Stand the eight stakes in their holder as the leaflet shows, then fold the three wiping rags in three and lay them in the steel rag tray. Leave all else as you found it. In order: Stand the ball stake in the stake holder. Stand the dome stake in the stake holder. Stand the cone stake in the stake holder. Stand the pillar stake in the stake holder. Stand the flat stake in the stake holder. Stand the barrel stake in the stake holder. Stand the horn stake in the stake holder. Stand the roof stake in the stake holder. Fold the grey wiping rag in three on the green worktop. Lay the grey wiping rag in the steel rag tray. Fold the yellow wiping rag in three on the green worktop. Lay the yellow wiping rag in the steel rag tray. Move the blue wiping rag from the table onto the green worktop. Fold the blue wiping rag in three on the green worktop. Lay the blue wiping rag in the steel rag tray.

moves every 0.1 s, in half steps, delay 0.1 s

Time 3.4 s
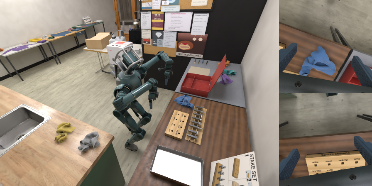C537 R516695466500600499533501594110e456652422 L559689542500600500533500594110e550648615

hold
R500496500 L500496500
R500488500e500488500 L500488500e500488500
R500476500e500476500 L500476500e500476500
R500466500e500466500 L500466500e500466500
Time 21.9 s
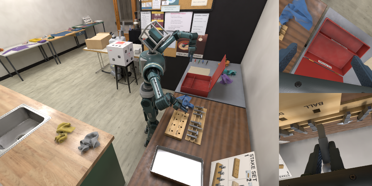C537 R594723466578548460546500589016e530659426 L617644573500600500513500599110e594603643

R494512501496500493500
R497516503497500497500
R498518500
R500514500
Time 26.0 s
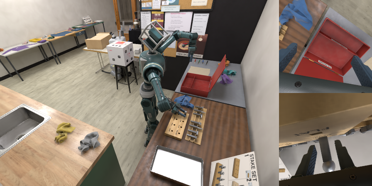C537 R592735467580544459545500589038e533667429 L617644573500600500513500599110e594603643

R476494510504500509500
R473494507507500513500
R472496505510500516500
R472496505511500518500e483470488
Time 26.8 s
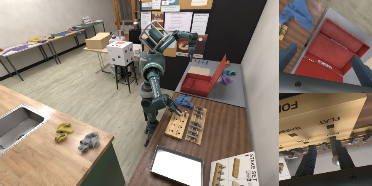C537 R581733467566567466545500589038e525657425 L617644573500600500513500599110e594603643

R492494467514500525500
R491496465514500525500
R497498464512500526500
R505500462512500526500
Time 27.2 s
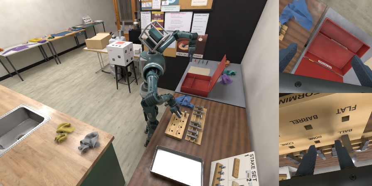C537 R579732459550582474545500589038e513646423 L617644573500600500513500599110e594603643

R508500459514500523500
R508500457514500523500
R508502459512500524500
R511502460512500524500
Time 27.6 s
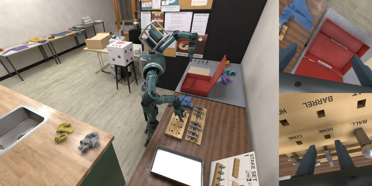C537 R581732450534592482545500589038e507643424 L617644573500600500513500599110e594603643

R510500458512500526500
R510500458514500525500
R510500458514500523500
R511500460512500524500
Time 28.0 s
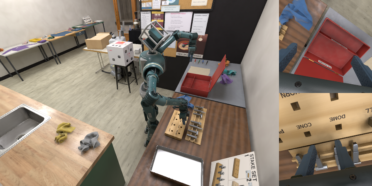C537 R584732440516598492545500589038e510643423 L617644573500600500513500599110e594603643

R509500461512500524500
R510500458512500524500
R510500458512500524500
R510500458512500524500
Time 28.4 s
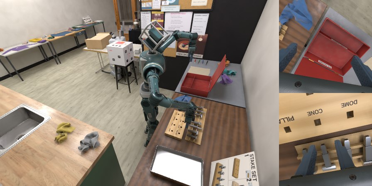C537 R587731430496600502545500589038e520646423 L617644573500600500513500599110e594603643

R510500458512500524500
R510498458512500524500e561510506
R510498458512500524500
R510498458512500522500
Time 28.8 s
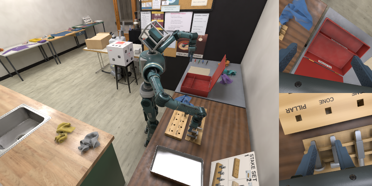C537 R589731422479597511545500589038e529648424 L617644573500600500513500599110e594603643

R509502463509500520500
R508502467508500517500
R506510476507500513500
R504520483504500509500
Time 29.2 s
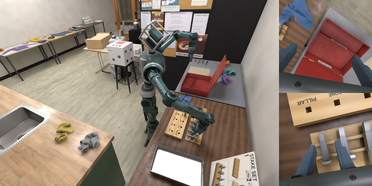C537 R591731415466592518545499589038e542652428 L617644573500600500513500599110e594602643

R502530489
R501534494499500502500
R501532498
R502528500
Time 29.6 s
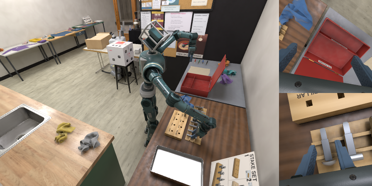C537 R592738413462590519545500589038e550657431 L617644573500600500513500599110e594602643

R500524500
R500520498
R500516500
R500512500
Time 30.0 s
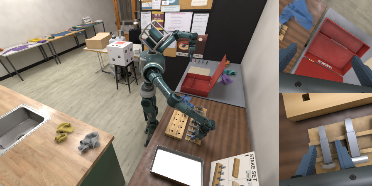C537 R592744413462591519545500589038e552660433 L617644573500600500513500599110e594602643

R500506498
R500502500
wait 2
R500500500500500500463
hold
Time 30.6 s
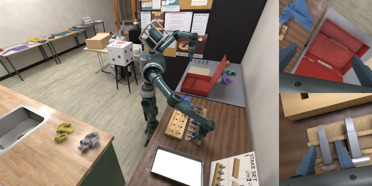C537 R592744413462591519545500589037e552661434 L617644573500600500513500599110e594602643

hold
hold
hold
hold
